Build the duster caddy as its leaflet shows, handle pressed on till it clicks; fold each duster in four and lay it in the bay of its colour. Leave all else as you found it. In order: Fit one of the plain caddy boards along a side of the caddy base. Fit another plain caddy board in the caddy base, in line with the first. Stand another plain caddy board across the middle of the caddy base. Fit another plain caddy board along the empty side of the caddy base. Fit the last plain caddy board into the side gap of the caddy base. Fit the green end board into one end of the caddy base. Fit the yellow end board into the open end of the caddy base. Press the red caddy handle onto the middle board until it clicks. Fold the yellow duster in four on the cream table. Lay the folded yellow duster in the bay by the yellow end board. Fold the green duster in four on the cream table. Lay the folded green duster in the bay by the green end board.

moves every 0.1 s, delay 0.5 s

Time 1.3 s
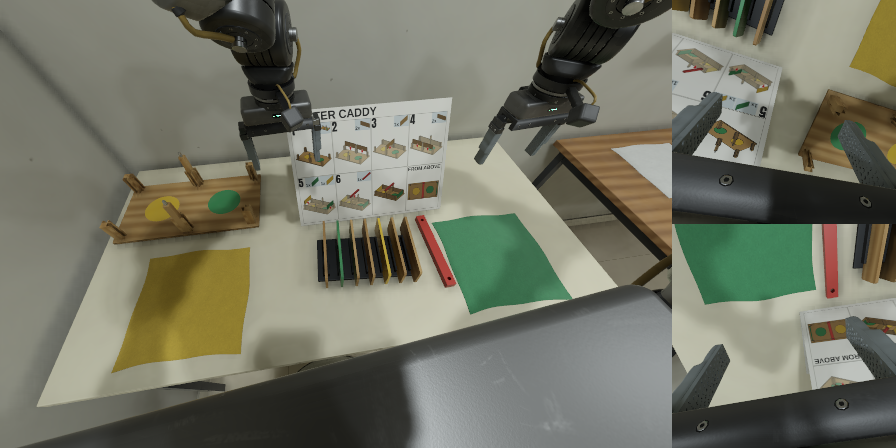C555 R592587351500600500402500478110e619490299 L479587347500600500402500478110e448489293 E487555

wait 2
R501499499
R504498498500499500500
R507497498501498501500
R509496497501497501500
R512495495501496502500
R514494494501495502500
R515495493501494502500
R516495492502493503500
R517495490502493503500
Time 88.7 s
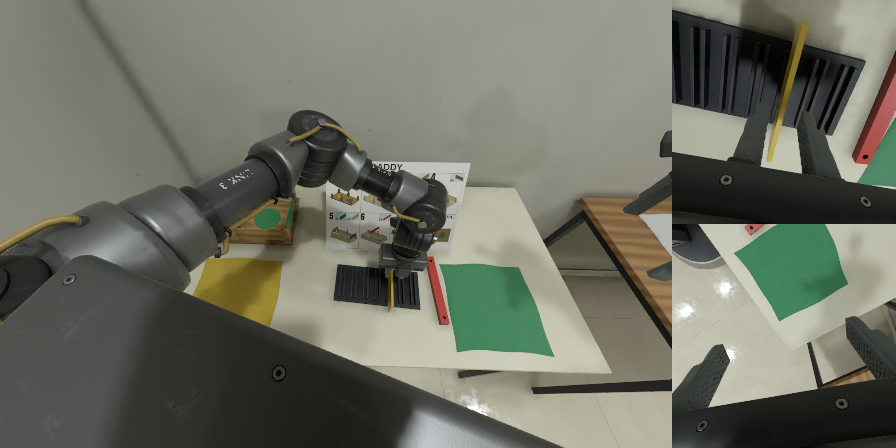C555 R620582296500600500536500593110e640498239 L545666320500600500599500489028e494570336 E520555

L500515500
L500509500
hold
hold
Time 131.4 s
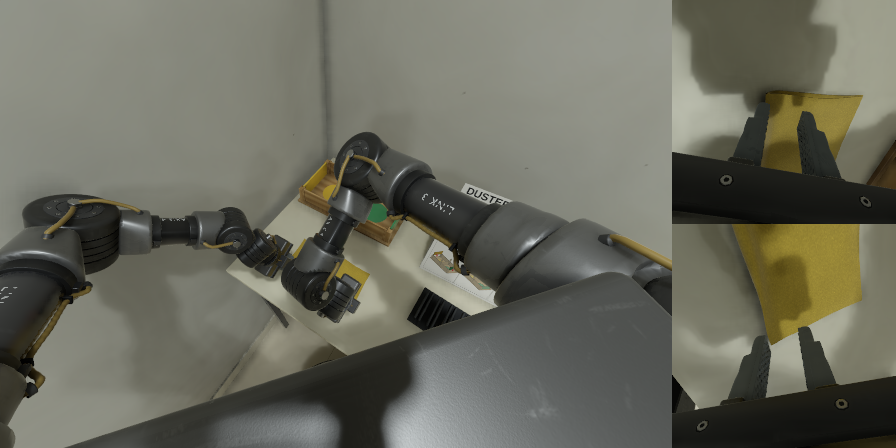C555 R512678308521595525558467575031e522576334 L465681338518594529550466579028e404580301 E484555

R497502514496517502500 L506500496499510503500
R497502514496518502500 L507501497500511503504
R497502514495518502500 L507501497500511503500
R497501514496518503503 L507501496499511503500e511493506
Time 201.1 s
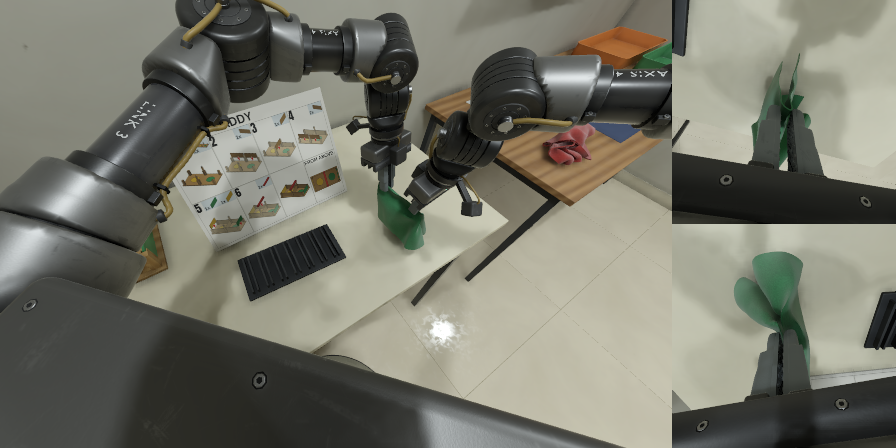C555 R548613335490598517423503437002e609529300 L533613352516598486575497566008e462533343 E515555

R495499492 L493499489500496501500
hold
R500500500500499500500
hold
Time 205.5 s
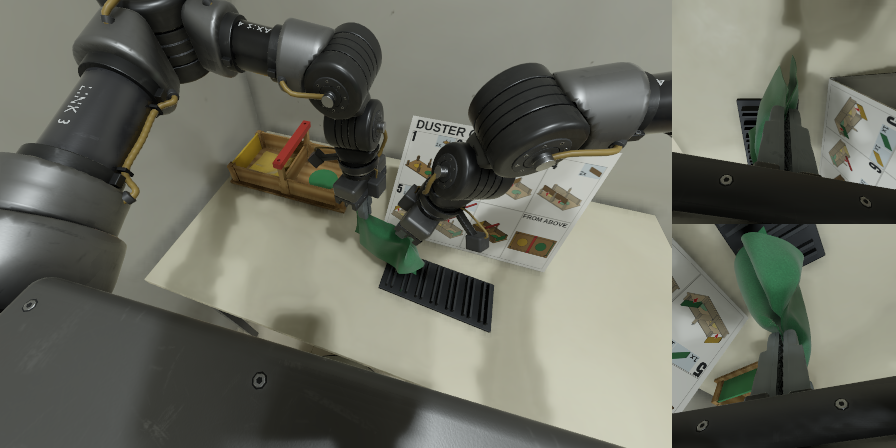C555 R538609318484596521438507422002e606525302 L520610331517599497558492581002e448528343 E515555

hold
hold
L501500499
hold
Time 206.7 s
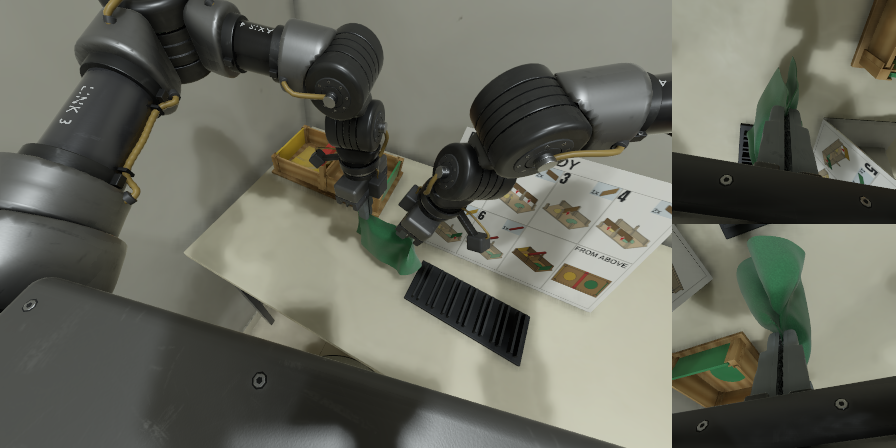C555 R538609318484596521438507422002e607525300 L521610331517599497558492581002e451528344 E515555

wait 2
R499500502 L499500501
R493502511500499500500 L493502510500499500500
R487505522501498500500 L485505521501497500500
R481507531501497500500 L479507529501497500500
R479507535502496501500 L476507533501496501500
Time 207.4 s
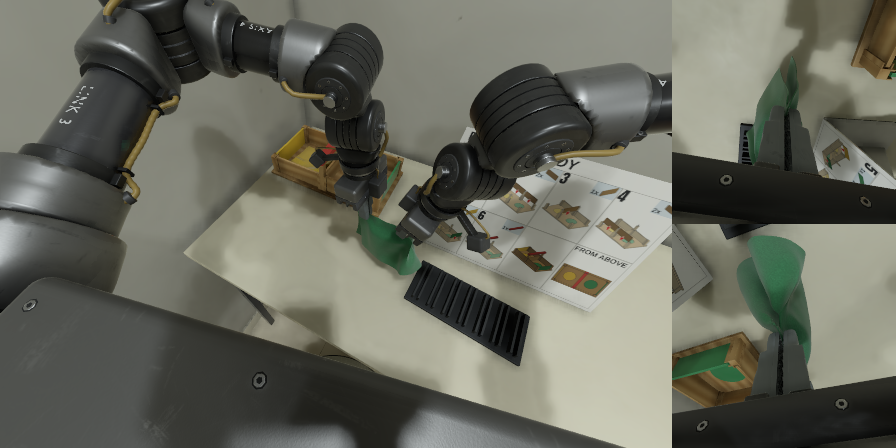C555 R538609318484596521438507422002e607525300 L521610331517599497558492581002e451528344 E515555

R479507535502496501500 L477507533502496501500
R480507534502496501500 L478507532502496501500
R481507535502497501500 L478507532502496500500
R481507536502497501500 L479507533501496500500
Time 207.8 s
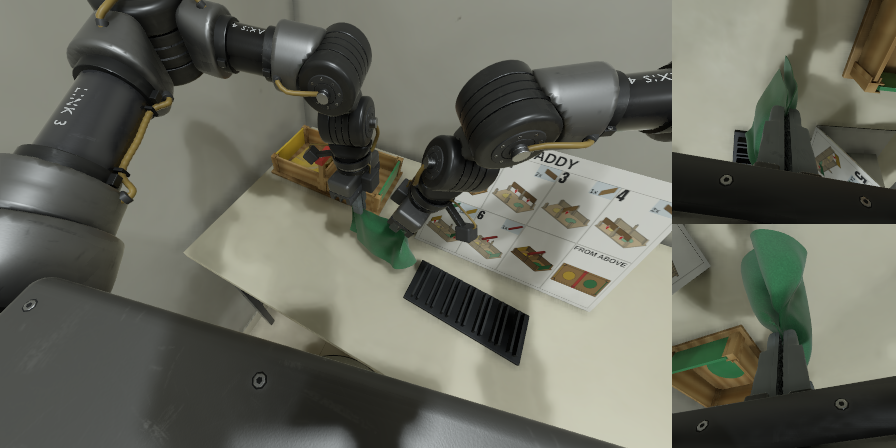C555 R534610325483596521439507421002e604527302 L516611337517599498556492582002e447529345 E515555

R486507538502497500500e476505507 L484508535501497501500
R494508539502498500500e481504505 L492508538502497500500
R505507538503499500500 L503507537503498500500
R514507537 L512506537503499500500e522503502
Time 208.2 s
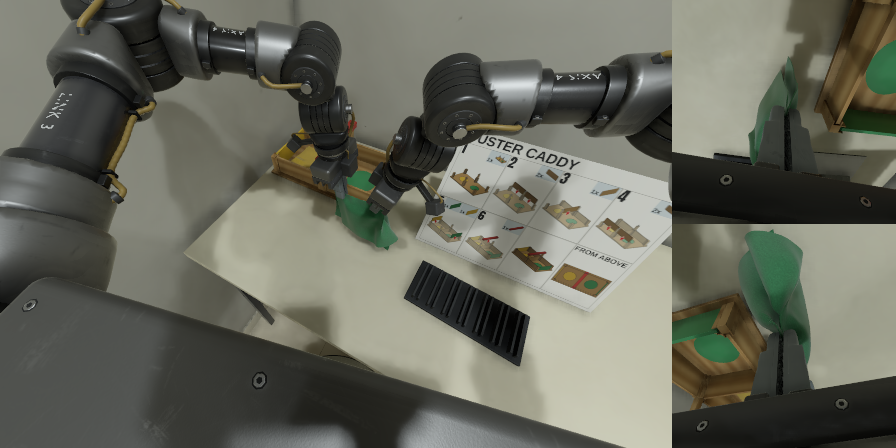C555 R524614342480596522444508417002e593533307 L505615353516599502551491586002e436533345 E515555

R519507536502500499500 L518507535503499499500e529504502
R521508535503501498500 L519508534e529506501
R518510532503501498500 L518510532503500499500e528508500
R516511528503501499500 L516511529503500498500
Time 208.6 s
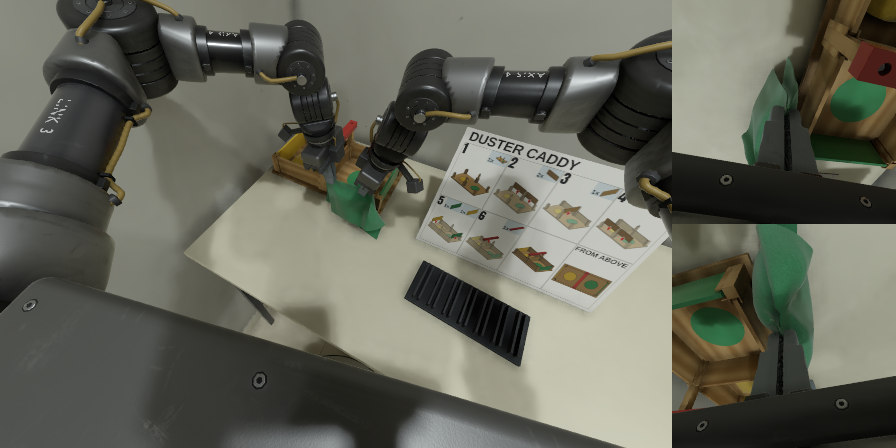C555 R522617358480595523447510416002e586535310 L502618369516599504548489587002e436535345 E515555

R515513525503501499500 L515514526503499498500
R516514525503501498500 L515515525504499499500
R516516524503501498500 L514515524504499499500
R515516524503501498500 L514516524504500498500
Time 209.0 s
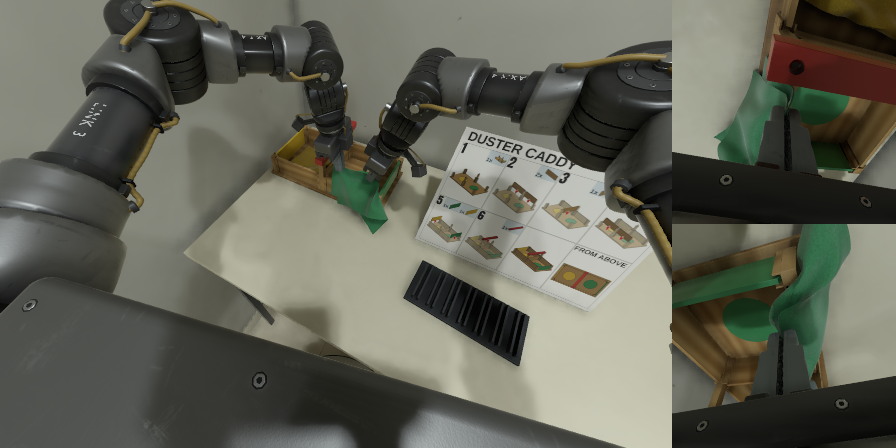C555 R529621373482595526447513416002e582539311 L509622383517598507547486587002e448537346 E515555

R513517522503501498500 L512516522
R511516519 L510517519502499499500
R510517515502501499500 L509518516502499499500
R509518513 L507519514
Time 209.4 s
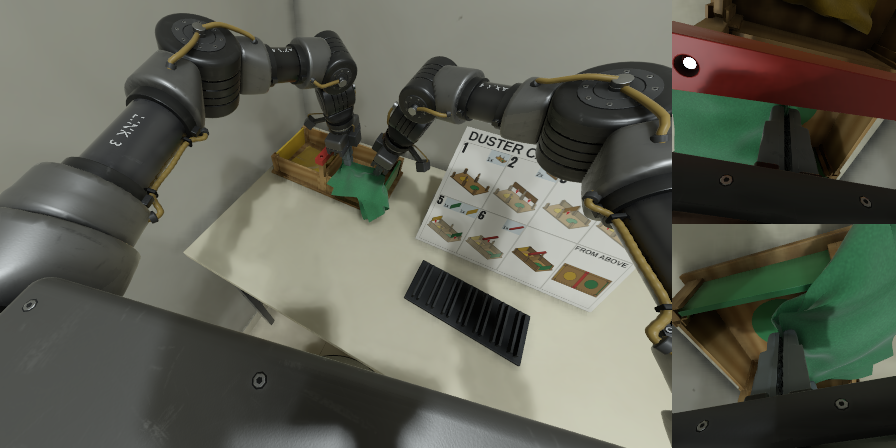C555 R536627384484594530446517418002e578545312 L516628394519598511546481587002e459544345 E515555

R508519512501501499500 L506518512502500500500
R507516510501501499518 L506515511502500500517
R504509506 L504509507
hold
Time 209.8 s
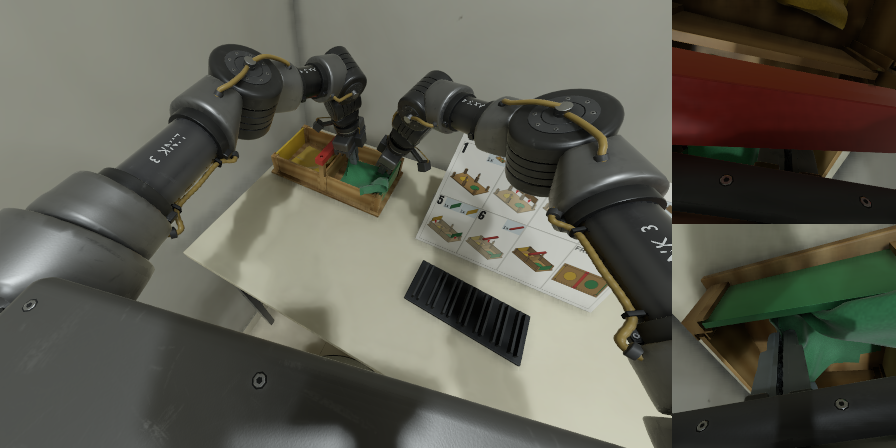C555 R540633392485593533446520418002e572550312 L520634402521597513545478587002e469550343 E515555

hold
hold
hold
R500499499 L499498500
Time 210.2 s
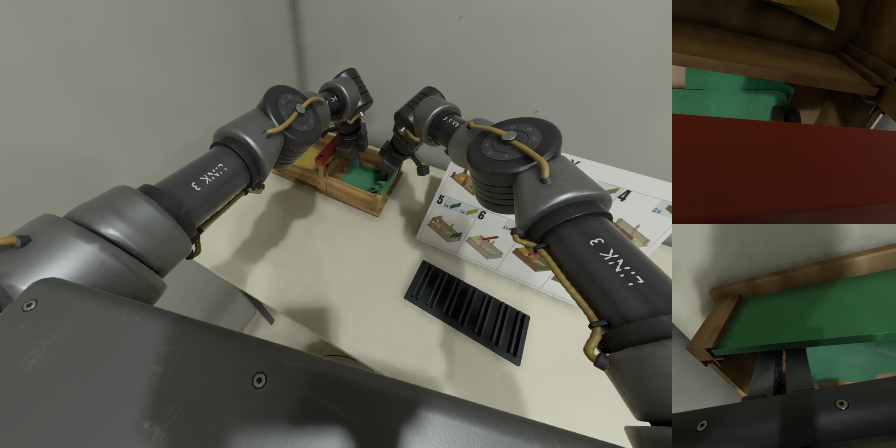C555 R543641396486593534445521419020e563560312 L523641407521597515545477586015e484562336 E515555

R502490496 L497489499
R504479492 L495478497
R504471490 L494470494
R503470487500499500504 L493468491500500500509
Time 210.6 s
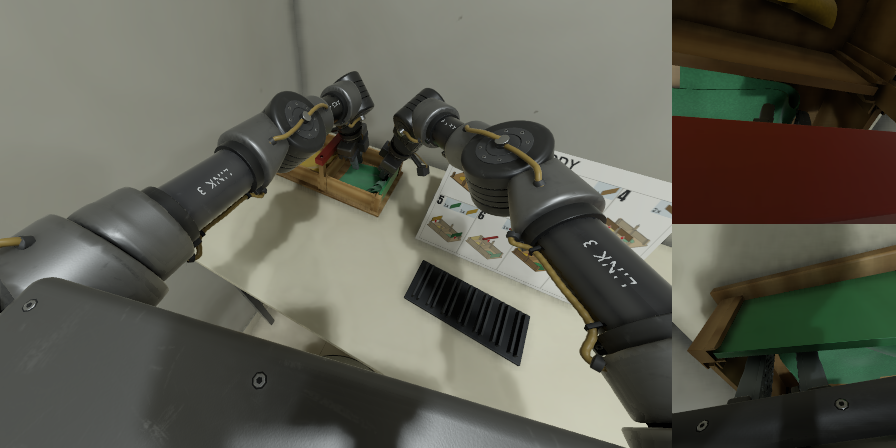C555 R543641397487593534445522419020e563560312 L523641407521597515545476586019e484563336 E515555

R499472482498499500500e525472498 L492471483499500501500
R494474476496499500508e521471496 L491474474497500502521
R489474467494499500500e515472496 L488475464496501503500
R486473460493498500508 L484474458495501504517e462473505
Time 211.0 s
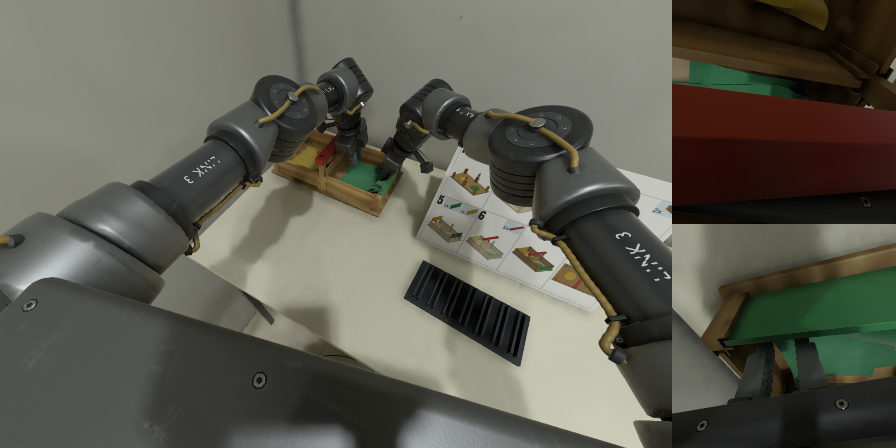C555 R544634394487593535445522420020e572552313 L521634406521596516545476586019e478555340 E515555

R485473457492498500500 L480473457495501504500e466469502
R484473456492498499508 L475474458494501505506e470465498
R484473457492499499500 L469474462494500505500e470460494
R484473457491499500508 L465474466493500505503e472463492
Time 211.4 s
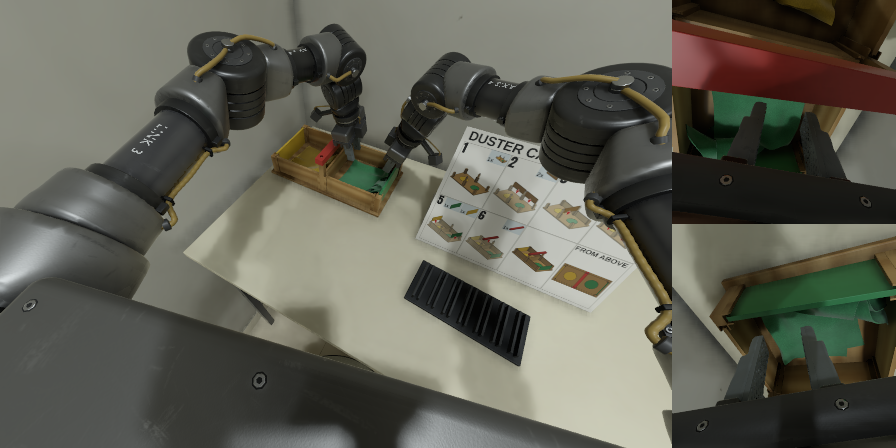C555 R543623386487594532446520418032e580543311 L518623398519597514545479587040e465546344 E515555

R484473458491499500500 L461474471493500505500e472466490
R485474459492499500504e497473493 L460476475494500505500e473468489
R488479466493499500500e496475493 L466481482495500504500e478476490
R491485475494499500500 L474486488496500503500e485483492
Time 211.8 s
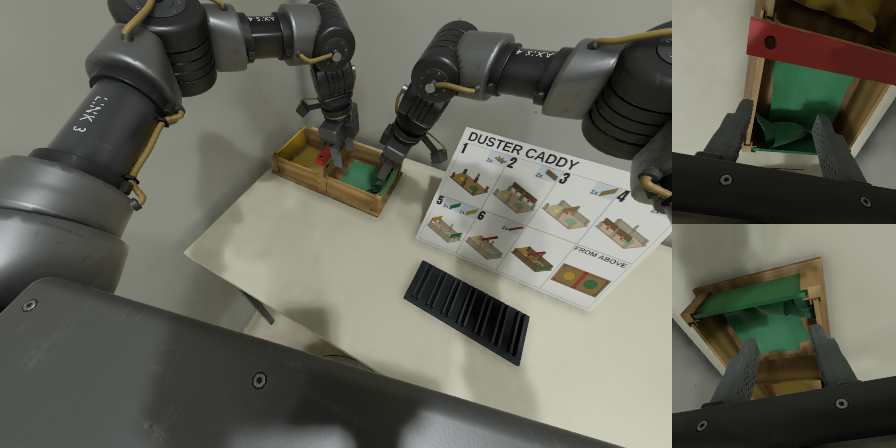C555 R536612368487597522448512415048e586532309 L509612381513599508548487587057e449533345 E515555

R495493486 L486494494497500502500e493490495
hold
L500501501
L500500500
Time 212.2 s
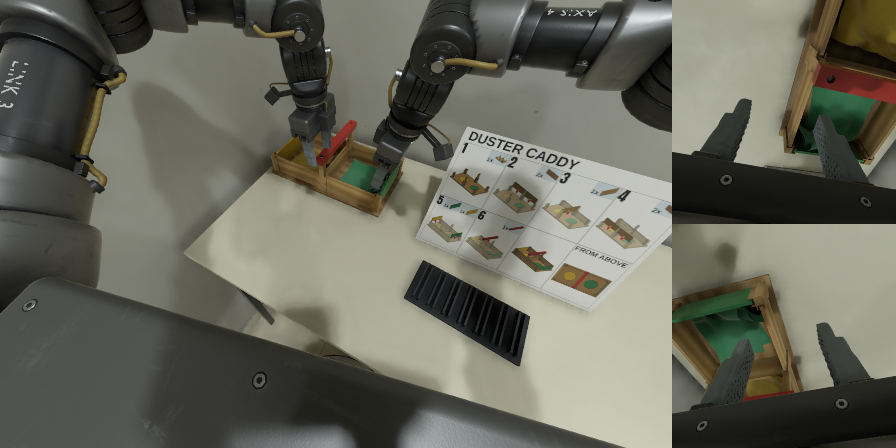C555 R530600351487598511449503414060e587522306 L493601370507600501549496587060e436518341 E515555

hold
hold
R499500500 L499500500
R499500500 L499500500
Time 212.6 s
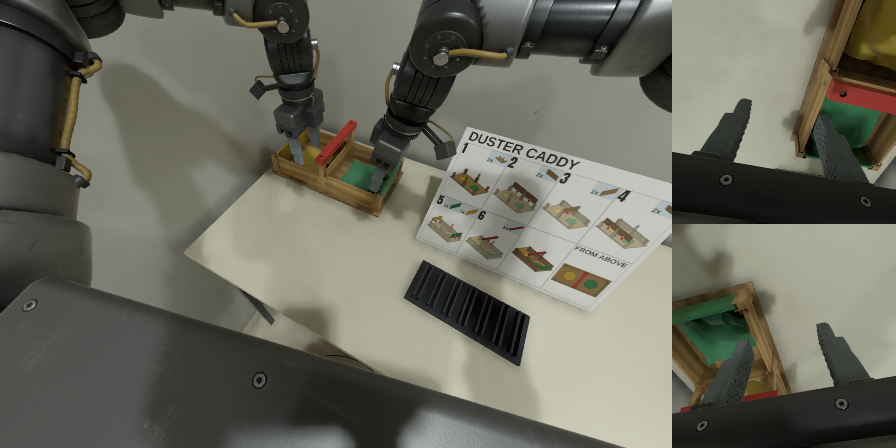C555 R528597346487599507450499414060e586518305 L488598367505600498549499587060e432513339 E515555

R499500500
hold
hold
hold
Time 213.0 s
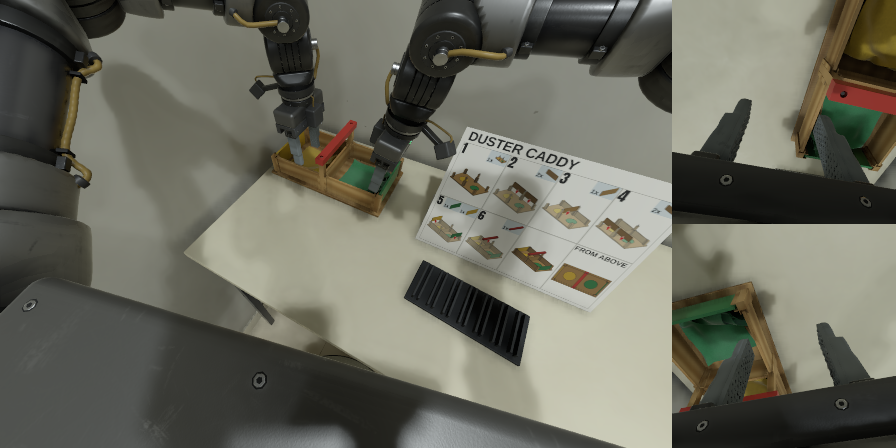C555 R528597346487599507450499414060e586518305 L487598367505600498549499587060e432513339 E515555

R500500500500500500488 L505496499500502500489
R500500500500500500476 L509492498500504501480
L511491498501505501500
L509493498501505501500
L505496499
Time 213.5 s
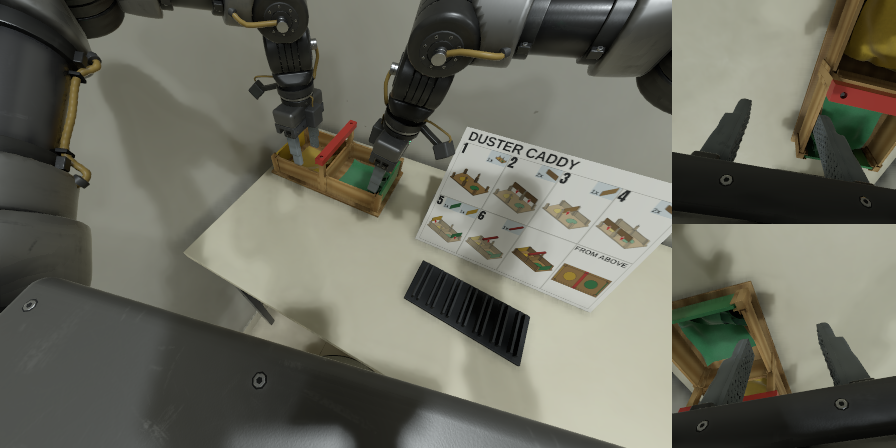C555 R528597346487599507450499414060e586518305 L487598367505600498549500587060e432513339 E515555

hold
L500500500
hold
hold
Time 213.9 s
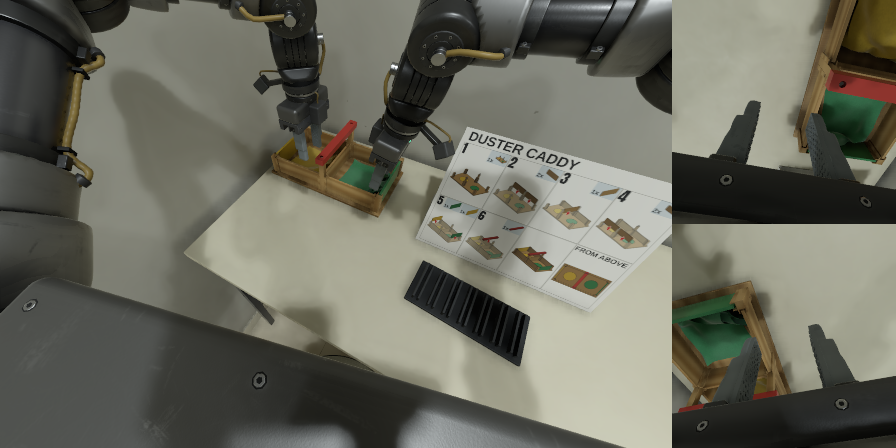C555 R528597346487599507450499414036e586518305 L491595367504600498554499584040e436511338 E515555

hold
R501500500 L501500500
R501500500 L501500501
R501500500
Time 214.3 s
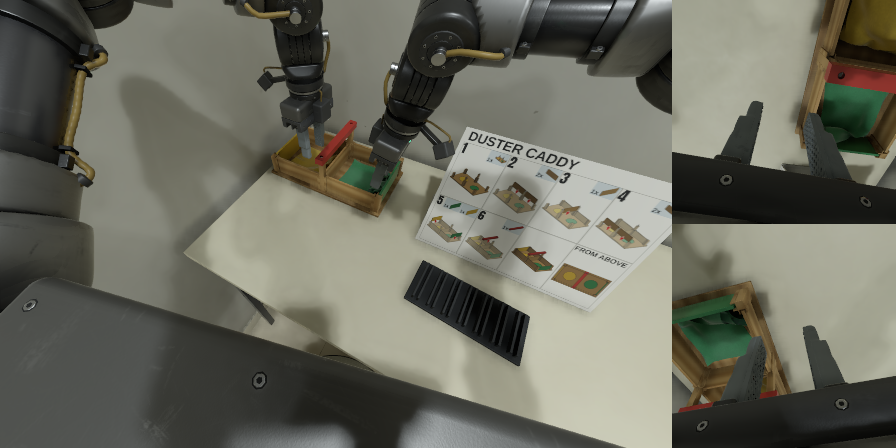C555 R528597346487599507450499414036e586518305 L491594366503600498555500583040e437511338 E515555

hold
hold
B500500501
B500500510
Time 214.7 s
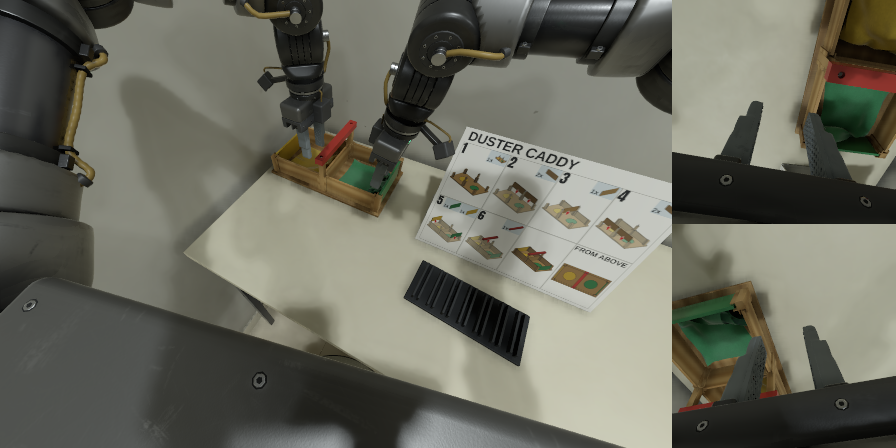C555 R528597346487599507450499414036e586518305 L492594367503600498555500583040e436511338 E515555

B500500527
R498500500 L498500500 B500500544
L496500500 B500500557
B500500563
R498499500 B500500562
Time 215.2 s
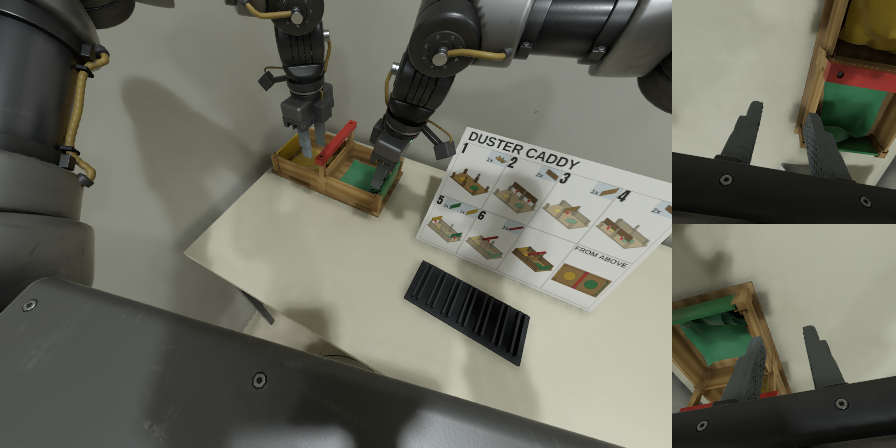C555 R528597346487599507450499414036e585518306 L492594367503600498555500583040e436511338 E515555

L500499499 B500500554
B500500543
B500500526
R502500500 L503500500
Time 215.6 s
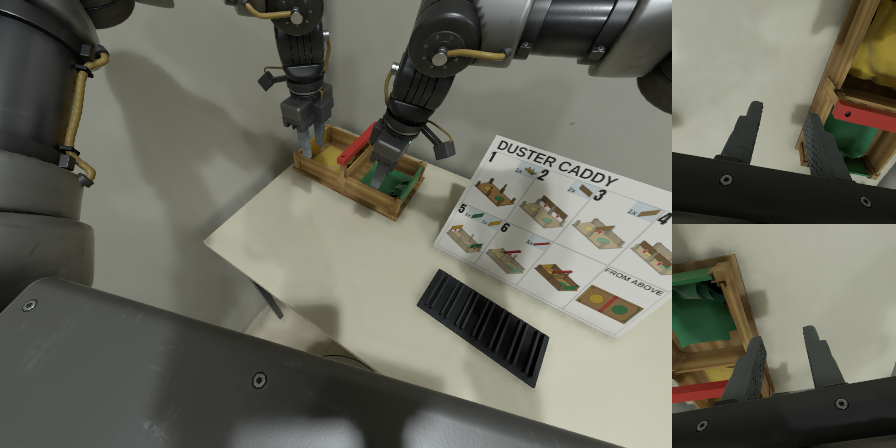C555 R528598346486599507450499414036e584518307 L491595367503600498555500584040e433511336 E515555

R503500500 L504500500
hold
R501500499
hold
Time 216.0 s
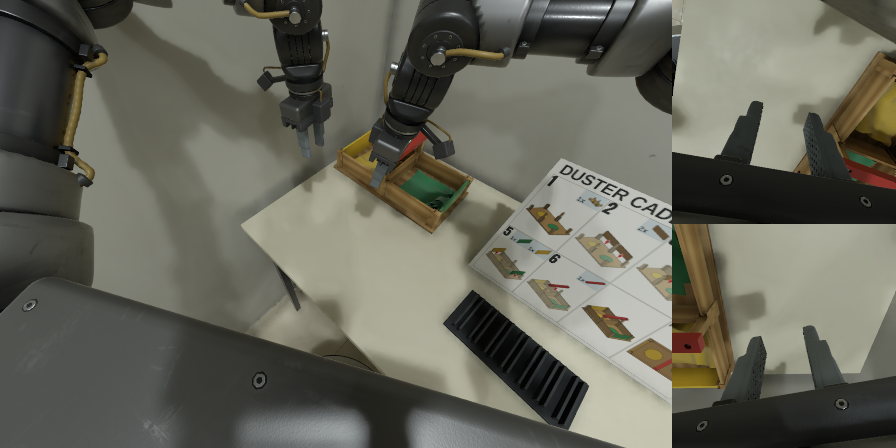C555 R528597346487599507450499414036e586518305 L491594367504600498555499584040e436511338 E515555

hold
hold
hold
R506504503500495500500 L503503499500501500500
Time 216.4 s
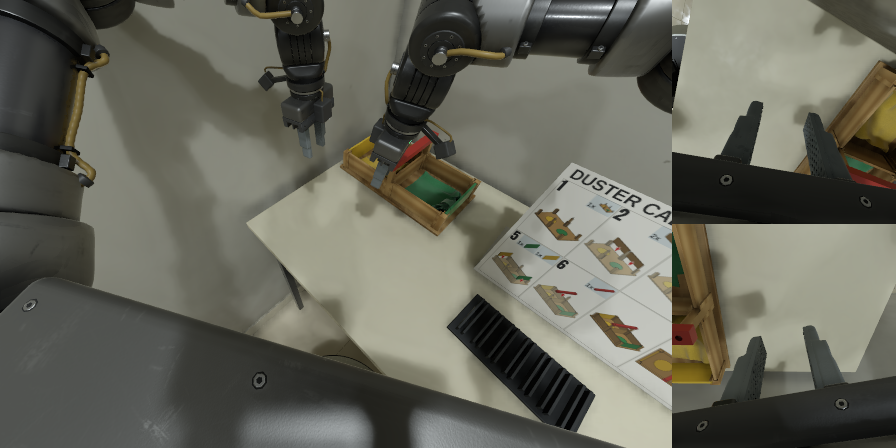C555 R528597346487599507450499414036e586518305 L492594367503600498555500583040e436511338 E515555

R510508506500490499500 L504506499500502500500
R514511510499486498500 L505508499500502501500
R516513511499484498500 L505508500500502501500
R517514512500483498500 L505508499501503500500
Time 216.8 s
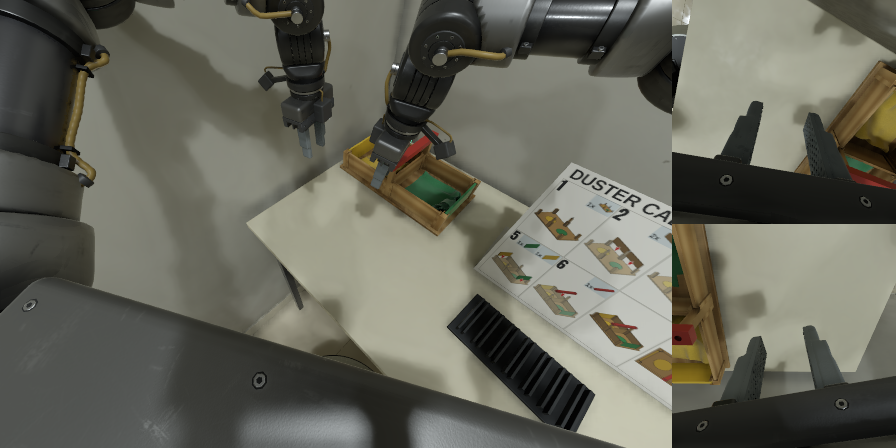C555 R528597346487599507450499414036e586518305 L492594367504600498555500583040e437511338 E515555

R518514512500482498500 L505507499501503500500
R518514511500482498500 L505507499500503501500
R518514511500483498500 L506508499500503501500
R518514513500483498500 L507510499500503500500
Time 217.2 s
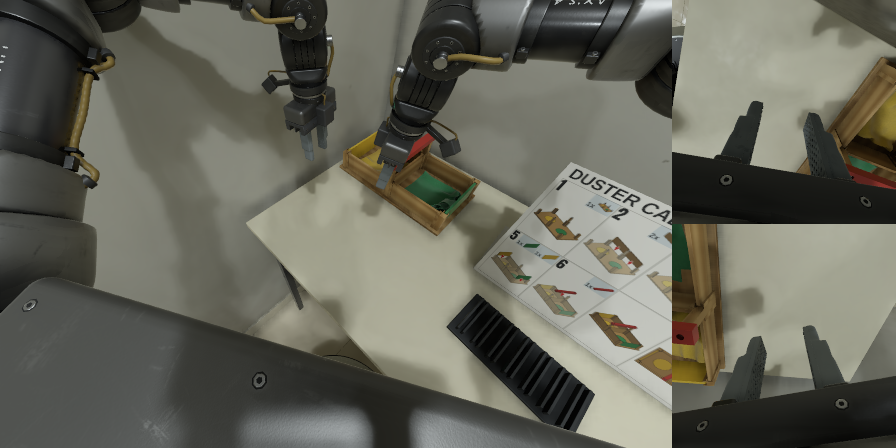C555 R532600348487599505461499408036e586519305 L493596367503600498557500582040e438512339 E515555

R518514513500482498500 L508512499501503500500
R517514512501482498500 L508512499501504501500
R517514512501482498500 L507511498501504501500
R519514512501483498500 L508511498500504500500
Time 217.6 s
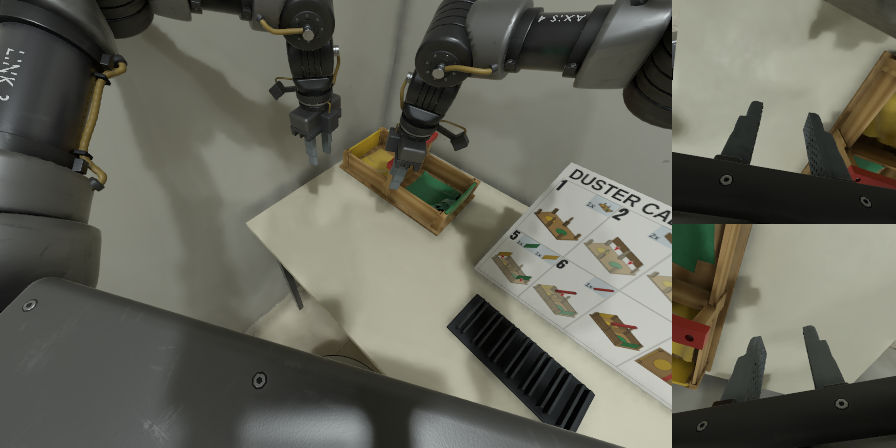C555 R540607354490599500490499401036e585522307 L496600366502600499561500579040e442514340 E515555

R518514513501483498500 L508511498500503500500
R518514513501482498500 L507510499501503501500
R517514513501482498500 L505509500501503501500
R518514512502483498500 L505507499500503500500
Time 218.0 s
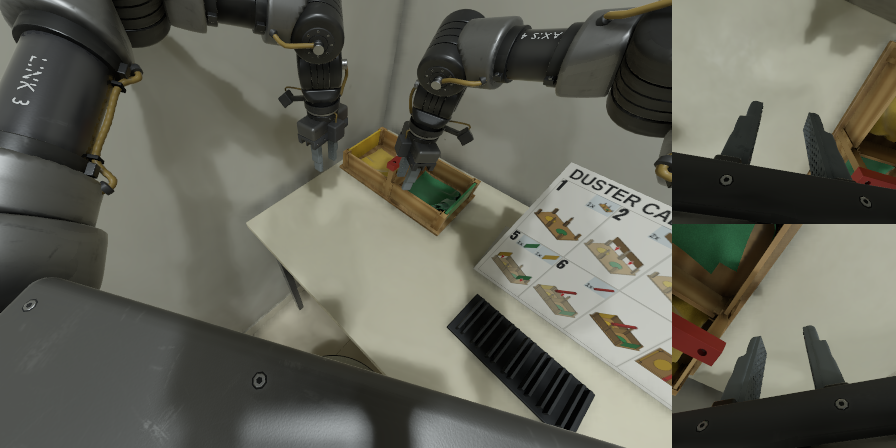C555 R547613359492600498513499401036e583524308 L499605366501600499564500577040e445516340 E515555

R517515512502483498500e496517504 L504505499500502500500
R516523512502484498500e498526505 L504505499
R514533510501486499500e497533506 L504506499501502500500
R510534507501491499500e494533503 L504506500
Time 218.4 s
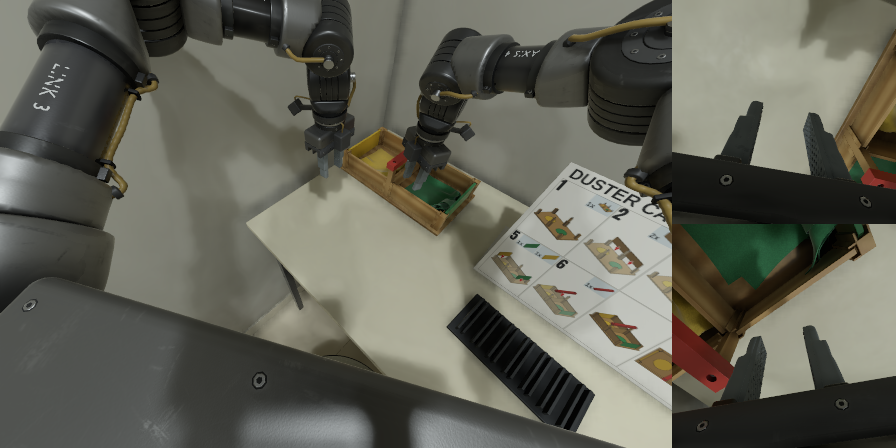C555 R556620365496600497542499409036e579529310 L502610365500600500569500573040e449520341 E515555

R504528503501496499500e497527503 L504506500500502500500
R501515500
hold
R500499500
